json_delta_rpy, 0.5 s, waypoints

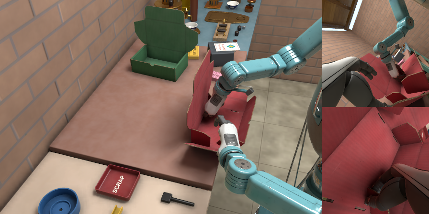R 482 -77 13, 19 -58 -80, 43 78 -46, 3, tips 17 31 125, 20 46 121, 5 52 123. L 408 200 144, 38 -54 -75, -18 75 -63, 76, tips 15 -2 124, 21 -93 125, 4 -92 125. Base. Camera 327 898 849, 28 -72 -64, -95 -32 -5

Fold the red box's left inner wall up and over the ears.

{"right": {"position": {"x": -3.6, "y": -5.6, "z": -15.1}, "rotation": {"roll": -1.2, "pitch": 1.7, "yaw": -0.3}, "grip": 0.00, "thumb": {"thumb_x": -1.4, "thumb_y": 19.8, "thumb_z": -6.4}, "index": {"index_x": 0.1, "index_y": 1.7, "index_z": 0.5}, "middle": {"middle_x": -0.9, "middle_y": 1.3, "middle_z": 0.1}}, "left": {"position": {"x": -12.4, "y": 76.9, "z": -69.3}, "rotation": {"roll": -1.7, "pitch": 8.5, "yaw": 6.9}, "thumb": {"thumb_x": 0.2, "thumb_y": -0.3, "thumb_z": 0.0}, "index": {"index_x": -0.1, "index_y": 0.1, "index_z": 0.0}, "middle": {"middle_x": 0.0, "middle_y": -0.2, "middle_z": 0.0}}, "base": {"forward": 0.0, "left": -0.1, "turn_left": 0.0}}
